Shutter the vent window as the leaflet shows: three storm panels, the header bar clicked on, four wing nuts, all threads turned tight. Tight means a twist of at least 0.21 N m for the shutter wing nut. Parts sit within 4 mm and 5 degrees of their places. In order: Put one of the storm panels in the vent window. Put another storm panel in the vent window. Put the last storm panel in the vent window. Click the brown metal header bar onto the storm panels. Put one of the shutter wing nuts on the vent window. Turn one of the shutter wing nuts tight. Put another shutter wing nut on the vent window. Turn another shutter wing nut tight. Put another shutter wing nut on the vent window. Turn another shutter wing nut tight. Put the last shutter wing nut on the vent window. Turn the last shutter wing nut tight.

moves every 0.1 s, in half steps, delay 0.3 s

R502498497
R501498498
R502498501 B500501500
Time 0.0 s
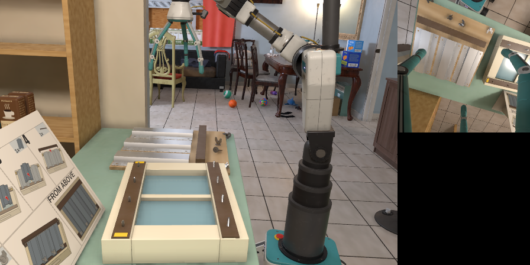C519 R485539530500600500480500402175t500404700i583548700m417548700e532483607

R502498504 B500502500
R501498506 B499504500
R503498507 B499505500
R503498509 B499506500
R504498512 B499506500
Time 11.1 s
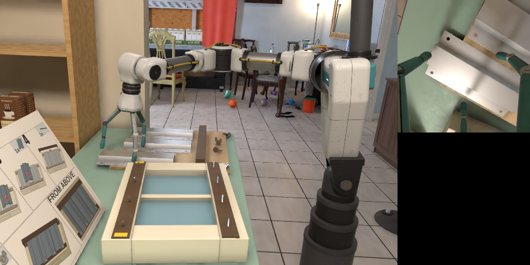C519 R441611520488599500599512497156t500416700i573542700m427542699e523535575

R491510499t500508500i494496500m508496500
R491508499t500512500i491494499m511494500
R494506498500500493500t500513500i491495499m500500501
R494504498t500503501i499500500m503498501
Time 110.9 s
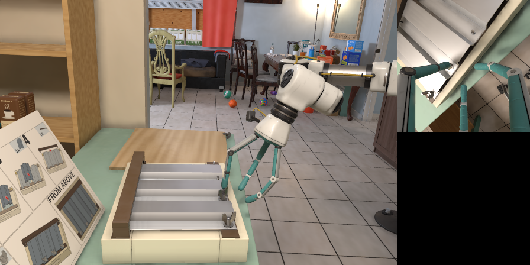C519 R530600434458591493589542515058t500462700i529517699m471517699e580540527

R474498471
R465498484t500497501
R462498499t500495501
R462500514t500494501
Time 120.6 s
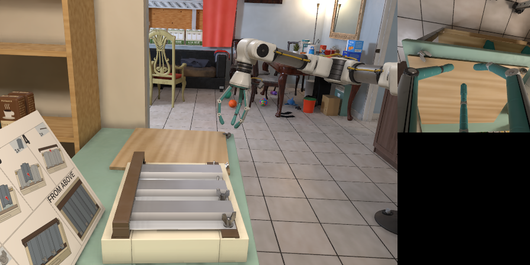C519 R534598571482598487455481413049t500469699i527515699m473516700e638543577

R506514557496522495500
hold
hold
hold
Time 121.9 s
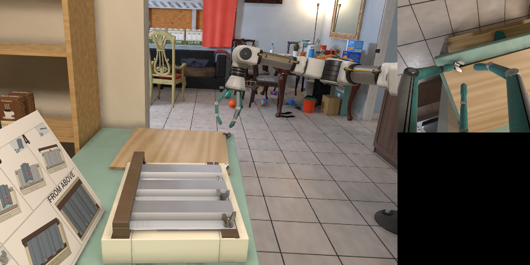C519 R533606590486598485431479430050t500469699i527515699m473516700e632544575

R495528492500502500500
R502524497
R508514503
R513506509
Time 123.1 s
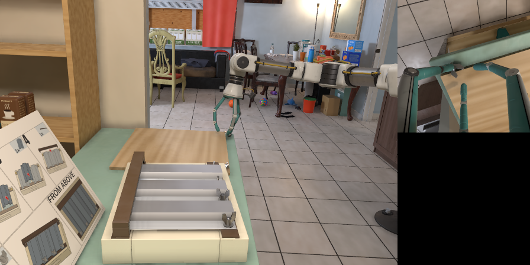C519 R533613591485598486430479432050t500469699i527515699m473516700e633546575

R517496511502512497500t500504500i495497499m506497499
R513488509504526491500t500513497i483491495m517490495
R513488506508554481500t500502499i497498499m503498499e480492494
R512494508510580473500t500497501i505503502m495503502e467494488
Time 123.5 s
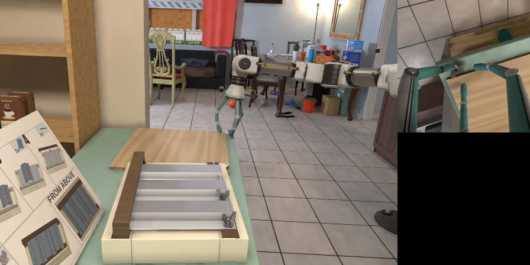C519 R535614594485598486429480433045t500471699i525514699m475514699e635547576

R513498509514594471500m490506503e462496485
R513502509516590475500e459500485
R508500505514566483500
hold
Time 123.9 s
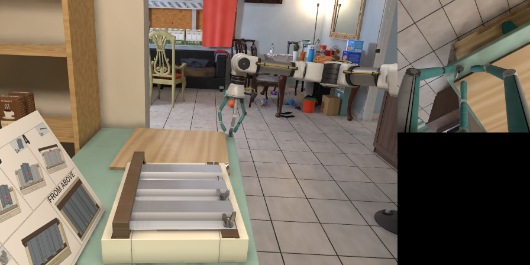C519 R538614596493600493409491460042t500472699i524514700m477514700e632546575

hold
hold
hold
hold
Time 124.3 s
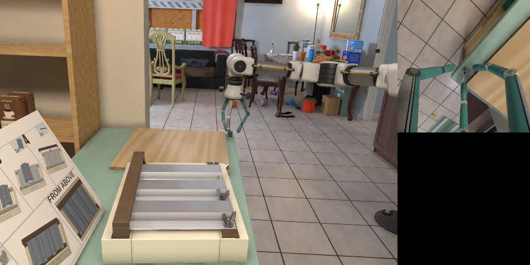C519 R539614597500600500401500487045t500471699i525514700m475515700e629545574

R502498497500496500500t500503500i497498500m503498500
R501498496500494500500t500505500i495497500m504497500
R498500496500488500500t500505500m504497500
R498502496500486500500t500501500m502499500
R498504496500484500500t500506499i493496498m507496498
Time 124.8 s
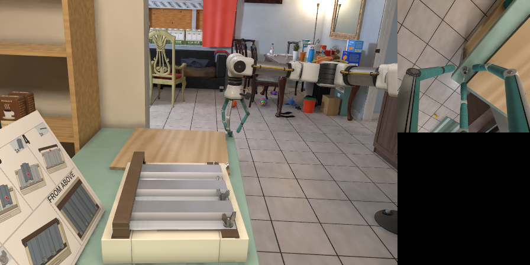C519 R539614597500600500401500486039t500474699i522513700m477513700e629545574

R499506497500484500500t500502500i498499500m502499500
R499510497500488500500t500507500i494497500m506497500
R499510497t500509501i497498501m508496501
R501508498t500504500i496498500m504498500
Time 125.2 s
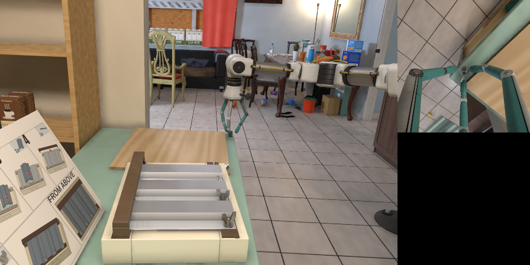C519 R538615597500600500402500479026t500480699i516509699m483510698e628546573

Rt500505500i496497500m504498500
Rt500504499i496497499m503498499
R502498497t500508498i491495497m509495497
Rt500511496i487493495m513492495
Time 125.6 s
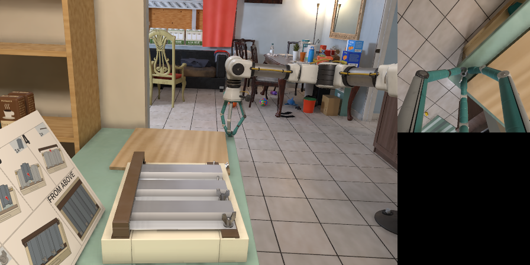C519 R538617597500600500403500476015t500486699i513507700m488507699e628546573

Ri488492495
Rt500511496i488491495
hold
hold
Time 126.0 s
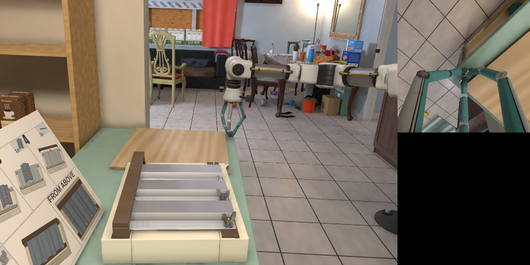C519 R538617597500600500403500476008t500489699i509507699m492505698e628547573

R503486492500496500500
R499476483500490500500
R495456453500472500500
R492442421500450500500i489490495
R486428386500428500500
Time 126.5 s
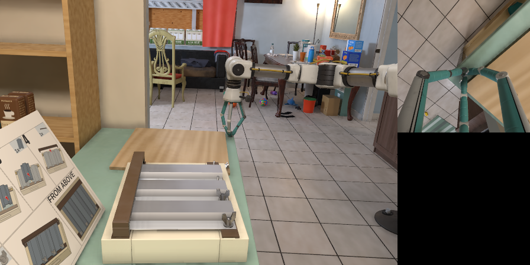C519 R538617597500600500403500475008t500490699i509506699m492505698e628546573

R484422360500410500500
R479418345500400500500e473480490
R479418338500396500500e468476486
R480418337500396500500e457474482
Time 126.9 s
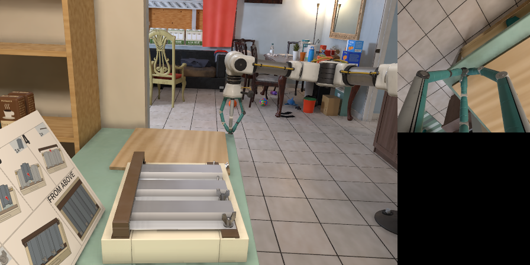C519 R537609585500600500413500451008t500489699i510506699m492505698e628544573

R481418335498396499500e447472475
R479424334498394499500
R479432334498394499500i489489495
R479450331498394499500e435468460
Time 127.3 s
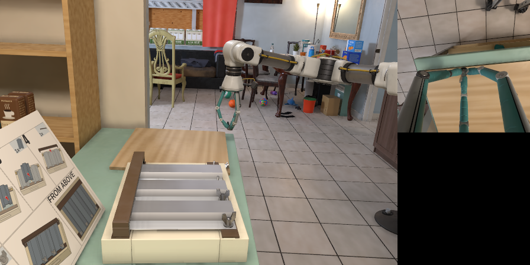C519 R533597562500600501450500413008t500489699i510506699m492505698e623540571

R478466328500396500500e430468454
R479482324500396500500e427476448
R478490321500398500500e422488440
R478496321500396500500e421486431
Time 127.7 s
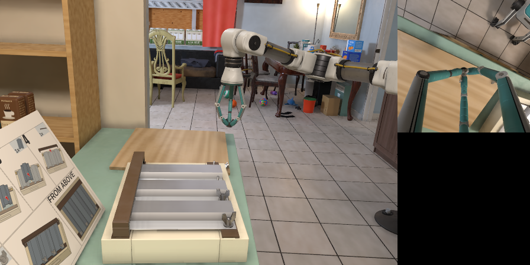C519 R529587537500600500504500400008t500489699i510506699m493505698e613536565

R478496321498396499500e423474428
R478498321498396499500e420474417
R478496321497398501500m508493497e420482410
R477498323499398502500e420492400
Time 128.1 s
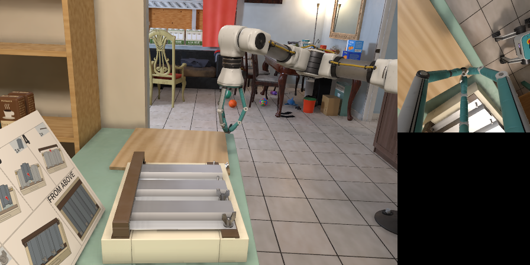C519 R526586510500600501555500416008t500489699i510506699m493505698e600533555

R477498323499398502500e425496396
R479498324499398502500
R481498332499402502500
R485496359499418502500
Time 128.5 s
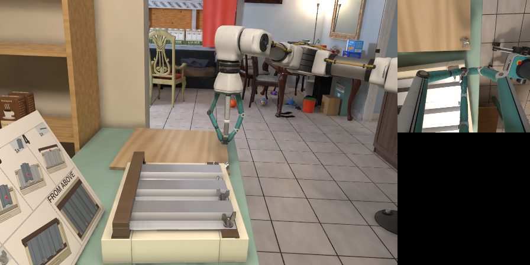C519 R522586483500600500590500457008t500489699i510506699m493505699e588530541

R489496392499438502500
R493498434500462500500
hold
hold
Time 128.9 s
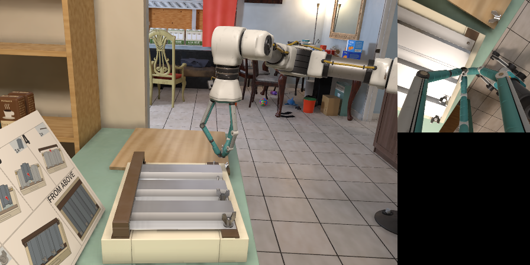C519 R519586459500600500600500505008t500489699i510506699m492505699e579530525

R501498496499496502500
hold
hold
hold
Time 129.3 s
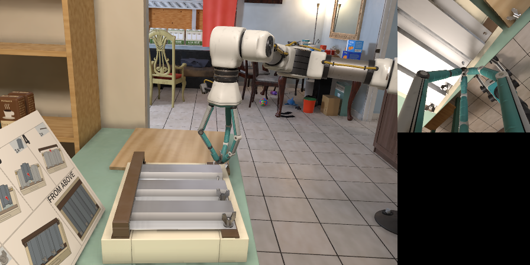C519 R518586453500600500599500517008t500489699i510506699m492505699e577530521

R500510500500504500500
R499524502501508498500
R498540503499510497500t501510497i490489495m507493497
R496548502499510497500
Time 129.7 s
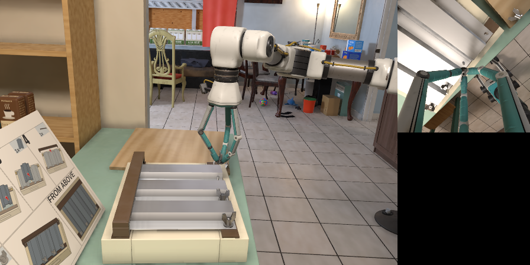C519 R518586453500600499598500517008t500489699i510506699m492505699e578530522

R497546501t501510497
R500540500500506500500t501511496i489488494
R501534498e501514503
R501530498
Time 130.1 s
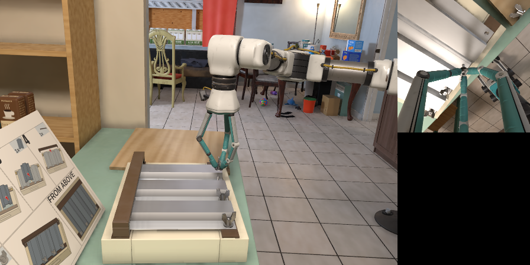C519 R517593454501600499599499512008t500489699i510505699m492505699e578534522

R501526498
R501520498
R502512497
hold
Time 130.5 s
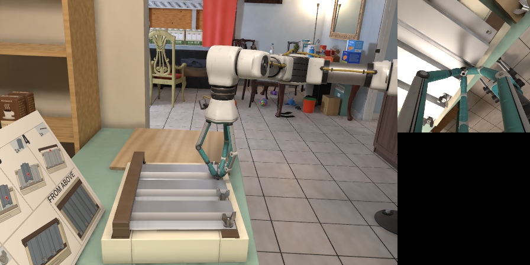C519 R517598454501600499599499511008t500489699i510505699m492504699e578536522

hold
R501496498t501508498i492492497m505496498
R501488498t500503499i497497499m501498499
R501476498t500499500i501500500m499500500
R502464497t500499500i501500500m499501500
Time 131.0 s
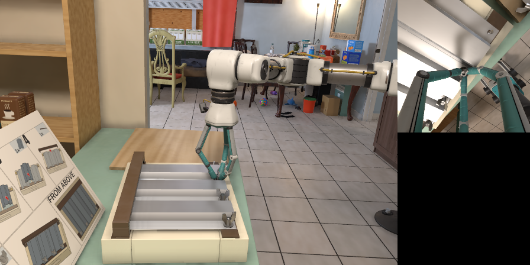C519 R517600454501600499599499511008t500489699i510505699m493505699e578537522

R510460499500498507500t500498500i502500500m499501500
R519468500497498515500t500498500i502501500m498501500
R533484505497496527500t500494500i505503500m493503500
R546494506495496537500t500489500i510506500m488506500
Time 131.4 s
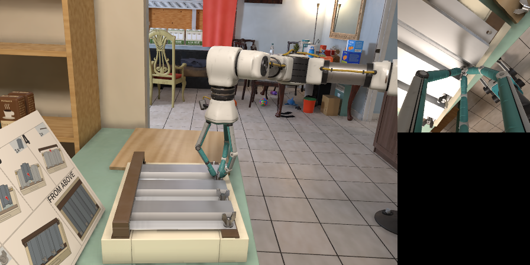C519 R517596454500600499599500511012t500487699i512506699m491506699e578535522

R555500507494494542500t500485500i513508500m485508500
R558504507494494546500t500486500i513508500m486508500
R558506507495494544500i508505500
R554510504494494542500
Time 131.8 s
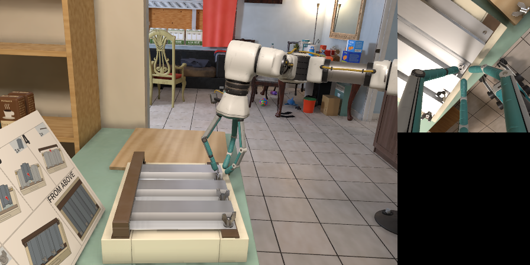C519 R521594455484599497598516513036t500475699i521512699m480512699e583536533

R542516501495494533500
R529524500
R516526498498498511500
R508524498
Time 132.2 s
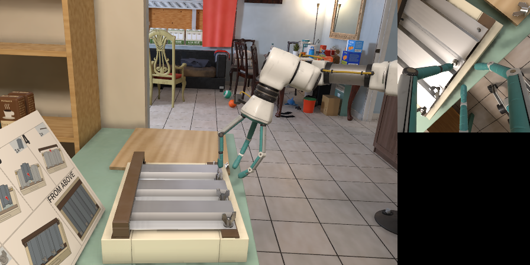C519 R528595456462592494591538515054t500466699i529517699m471517699e590541544

R504516498
hold
hold
hold
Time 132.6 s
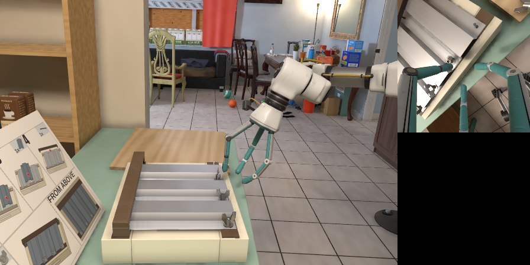C519 R529599456458591493589542515054t500466699i529517699m471517699e592544546

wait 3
R504498491
R504498483
R498498475
R485498471
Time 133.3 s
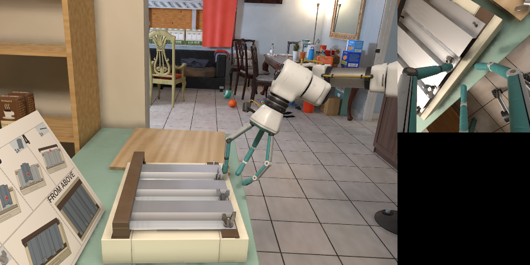C519 R529599456458591493589542515054t500466699i529517699m471517699e592545546

R475498476
R468498484
R465498499
R466498511
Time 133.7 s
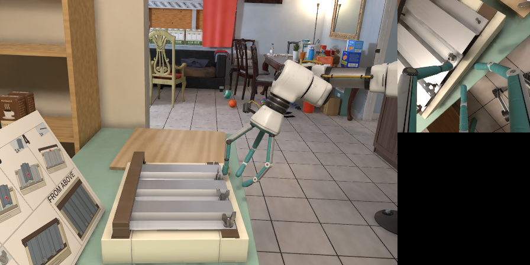C519 R528599453458591493589542515054t500466699i529517699m471517699e590545542

R471498522t500496501
R481498533t500495501e518494524
R495498537t500495501
R508498539t500495501
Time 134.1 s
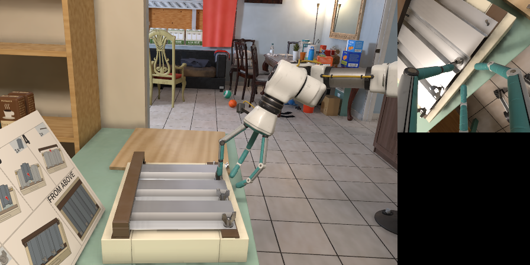C519 R523599453458591493589542515052t500470699i529517699m471517699e589544542

R523498534t500497500
R535498523
R539498509t500502500m500500501
R540498493t500505500
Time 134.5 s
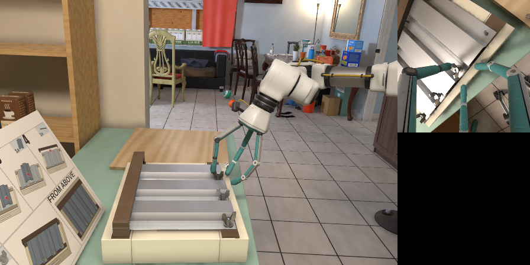C519 R522599458458591492589542516057t500462700i529517699m471517699e592544546

R535498480t500507499
R528500468t500508499
R515500459t500508499
R501500458
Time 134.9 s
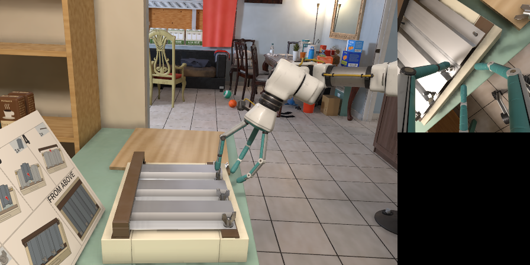C519 R527599459458591493589542515059t500460701i529517699m471517700e594544548

R485498461
R473498468
R465498484t500497500
R462498497t500495500
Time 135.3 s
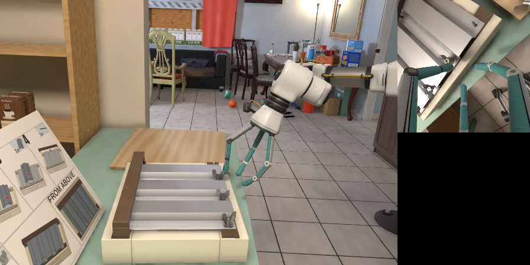C519 R529600454458591493589542515052t500470699i529517699m471517700e591544544

R465498513t500493501
R472498525t500493501
R483498534t500492501
R495498537t500493501
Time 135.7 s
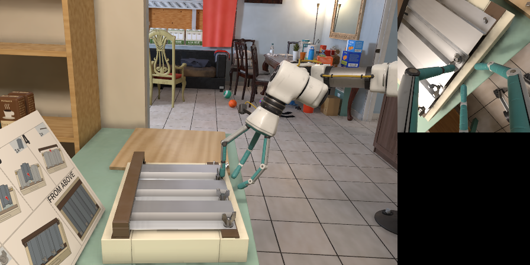C519 R524600452459591493589542516051t500471698i529517699m471517700e589544541

R508498539
R523498534
R535498523
R541498510t500503500
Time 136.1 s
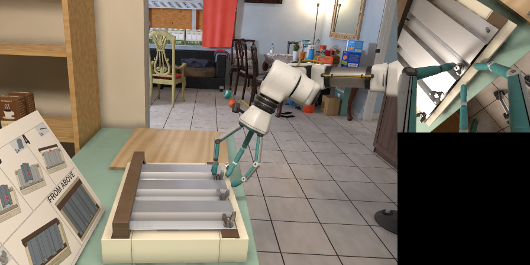C519 R522600456458591492589542516057t500463700i529517699m471517700e591544544

R540498493t500505500
R536498478t500507499
R525498466t500508499
R515498459t500508499
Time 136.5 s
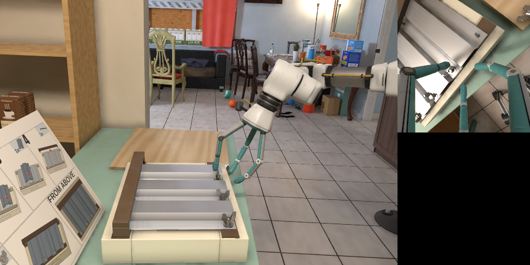C519 R526600460458591493589542515059t500459700i529517699m471517700e594544548

R498498458t500506499
R486498460
R474498471t500501500
R465498484t500496501
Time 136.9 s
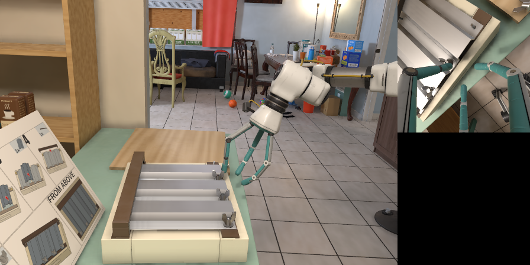C519 R529600456458591493589542515054t500468699i529517699m471517700e592545545

R462500499t500494501
R462500514t500492501
R471500526t500492501
R483498534t500492501
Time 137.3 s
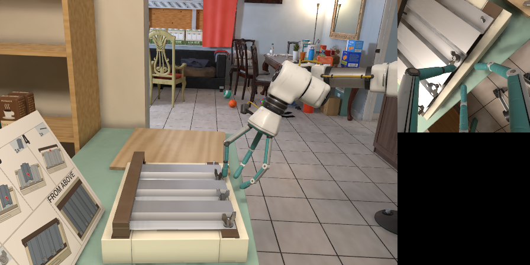C519 R526600452458591493589542515051t500472699i529517699m471517700e589544541

R498498537
R511498538t500495501
R524498532
R534498522t500501500
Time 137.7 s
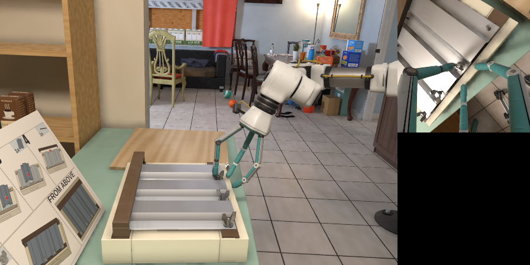C519 R522600455458591492589542516056t500465699i529517699m471517700e590544543

R539498509t500504500
R540498493t500506499
R535498480t500507499
R526498467t500509499
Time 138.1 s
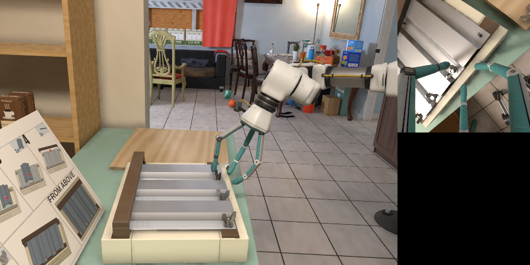C519 R524600459458591492589542516059t500459700i529517699m471517700e594545547

R513498461t500508499
R500498457t500506499
R485498461
R474498471t500500501
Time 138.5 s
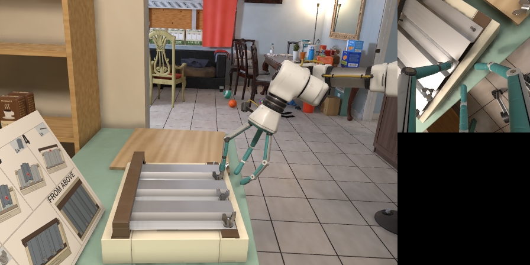C519 R529600457458591493589542515055t500466700i529517699m471517700e593545546

R465498484t500496501
R462500499t500493501
R464500515t500492501
R471498526t500492501
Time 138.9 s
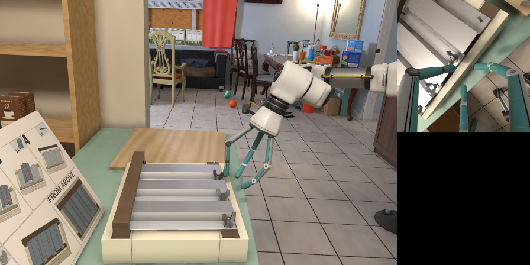C519 R527600452458591493589542515050t500473699i529517699m471517700e589545542

R484498535t500493501
R497498538t500494501
R511498538e526494536
R523498534
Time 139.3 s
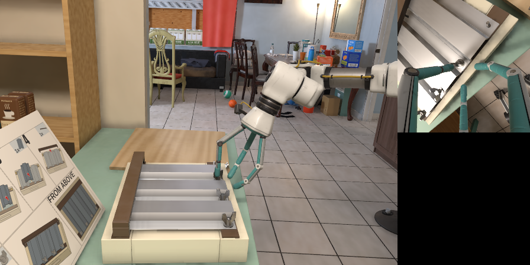C519 R522600454459591492589542516054t500467699i529517699m471517700e590545542

R535498520
R539498509t500503499
R539498492t500505499
R535498480t500507499
